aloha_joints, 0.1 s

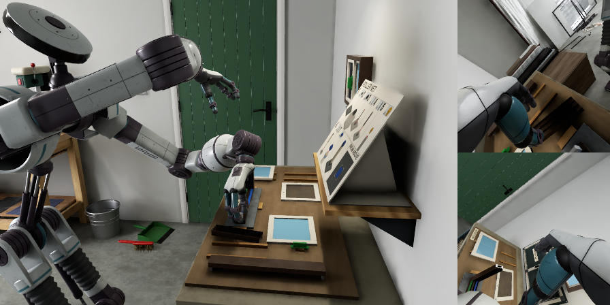R joints 131 -3 -87 105 -126 68 -130, 545 397 447, 48 4 -88, 41 88 26, 119, tips 21 -14 152, 30 130 154, 6 130 155. L joints 59 34 -34 105 81 -88 -61, 640 91 107, 16 -7 -98, 26 97 -3, 55, tips 21 -21 153, 30 -96 155, 6 -95 155. Torso joints 488. Base. Camera 805 -997 653, -17 94 -28, 99 17 -4
[1.026, 0.585, -0.586, 1.839, 1.411, -1.537, -1.067, 0.46, 0.021, -0.021, 0.153, 0.030, -0.096, 0.155, 0.006, -0.095, 0.155, 2.289, -0.044, -1.515, 1.824, -2.205, 1.189, -2.276, 1.00, 0.021, -0.014, 0.152, 0.030, 0.130, 0.154, 0.006, 0.130, 0.155, 0.488, 0.000, 0.000, 0.000]

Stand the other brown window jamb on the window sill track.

[1.028, 0.581, -0.604, 1.835, 1.382, -1.537, -1.056, 0.46, 0.021, -0.020, 0.153, 0.030, -0.096, 0.155, 0.006, -0.095, 0.155, 2.289, -0.044, -1.516, 1.824, -2.205, 1.189, -2.276, 1.00, 0.021, -0.014, 0.152, 0.030, 0.130, 0.154, 0.006, 0.130, 0.155, 0.488, 0.000, 0.000, 0.000]
